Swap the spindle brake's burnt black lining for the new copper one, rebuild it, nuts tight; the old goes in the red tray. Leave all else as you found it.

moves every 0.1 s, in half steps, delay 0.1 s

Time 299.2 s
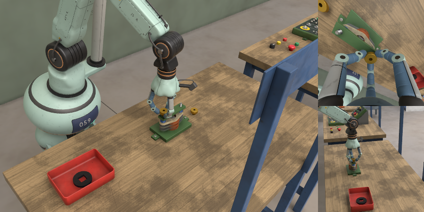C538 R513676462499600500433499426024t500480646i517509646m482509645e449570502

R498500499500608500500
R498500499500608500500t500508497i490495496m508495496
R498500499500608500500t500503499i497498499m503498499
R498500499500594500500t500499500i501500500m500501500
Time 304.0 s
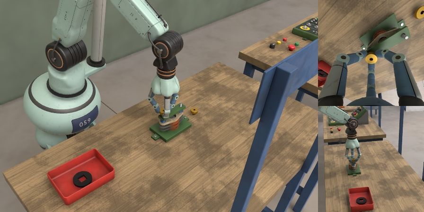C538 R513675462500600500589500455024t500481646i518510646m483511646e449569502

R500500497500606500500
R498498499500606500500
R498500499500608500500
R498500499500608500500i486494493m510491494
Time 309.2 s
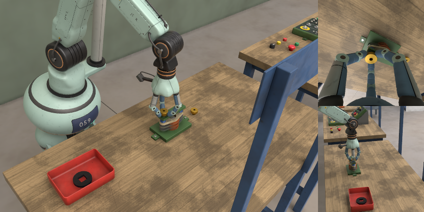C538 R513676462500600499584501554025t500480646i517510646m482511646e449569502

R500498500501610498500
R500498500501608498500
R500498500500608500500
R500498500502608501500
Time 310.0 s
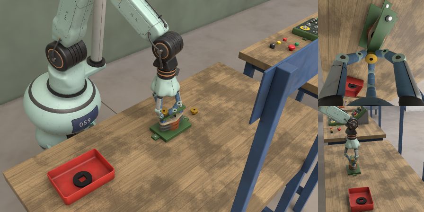C538 R513676462500600500548500413024t500480646i518510646m483511646e449569502

R498498499500608500500t500510496m512490494
R498498499500608500500
R498500499500608500500
R499500502500608500500
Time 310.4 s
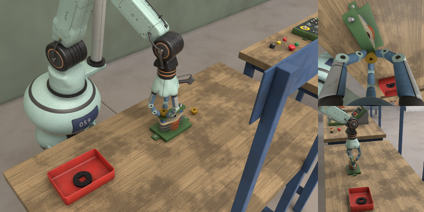C538 R513676462499600500470499405024t500480646i518509646m483510646e449569502

R499498502500610500500
R500498500500608500500
R500500500500608500500
R497500500500608500500t500508496i490495495m509493495
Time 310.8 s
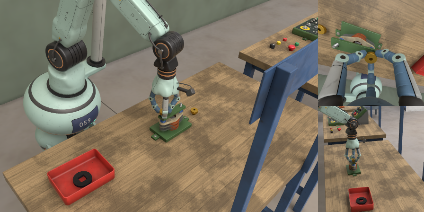C538 R513676462499600500410499457024t500480646i518509646m483510646e449570502

R499498502500608500500t500503499i497498499m503498499
R499498502500594500500t500499500i501501500m499501500
R500500500500518500500t500497500i503502500m497502500
R500500500500438500500t500497500i503502500m497502500
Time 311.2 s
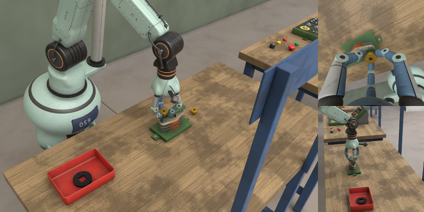C538 R513676462500600500403500524028t500478647i519510646m482511647e449569502

R500500500500400500500
R500500500498390499500t500498500i501501500m498501500
R500500500498392499500
R500500500500394500500i500501500
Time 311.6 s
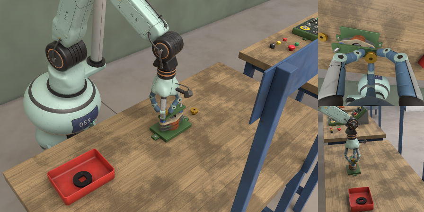C538 R513676462500600500412500453033t500475647i521511646m479513647e449569502

R500500500500392500500m499500500
R500500500500392500500
R500500500500392500500
R500500500500392500500
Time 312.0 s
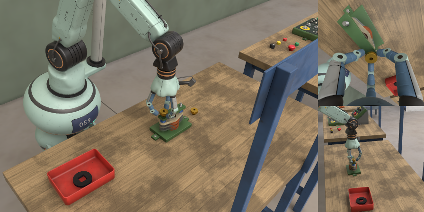C538 R513676462500600500474500403034t500475647i521512646m478513647e449569502

R500500500499392502500
R500500500499392502500
R500500500500392500500
R500500500500392500500
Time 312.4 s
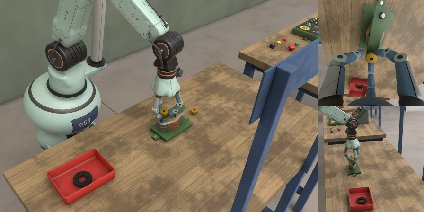C538 R513676462499600500553500415034t500475647i521512646m478513647e449569502

R500500500500392500500
R500500500500394500500
R500500500500394500500
R500500500500392500500
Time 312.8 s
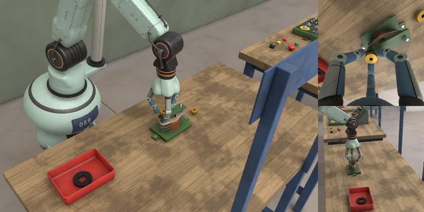C538 R513676462500600500598500480034t500475647i521512646m478513647e449569502

R500500500500390500500
R500500500500392500500
R500500500500392500500
R500500500500392500500
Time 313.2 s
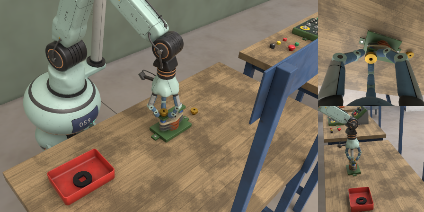C538 R513676462500600500582500558034t500475647i521512646m478513647e449569502

R500500500498392499500
R500500500498392499500t500505500i496498500m504498500
R500500500499394502500
R500500500499400502500t500505500m504498500
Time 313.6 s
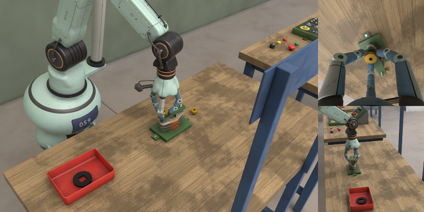C538 R513676462500600500513500599031t500477647i520511646m479512647e449569502

R500500500500438500500t500501500i496498500m504497500
R500500500500478500500t500503499i498498499m503499499
R500500500500496500500t500507497i493495497m508496496
Rt500512495i489493494m513493493
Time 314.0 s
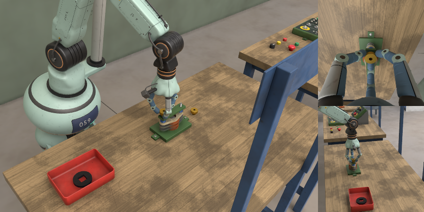C538 R513676462499600500476500597027t500478647i518511647m481510647e449570502

Rt500512495i487492493m514493493
R500500500500508500500
R502498501500546500500
R502498501500586500500
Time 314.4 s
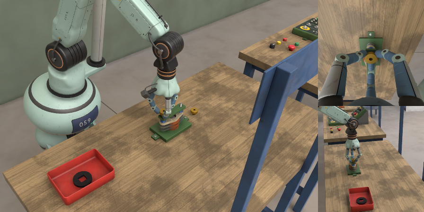C538 R513676462499600500482500598025t500480647i517510646m483511646e449570502

R500500500500604500500m512492494
R500500500500606500500
R500498500500606500500
R500498500500608500500
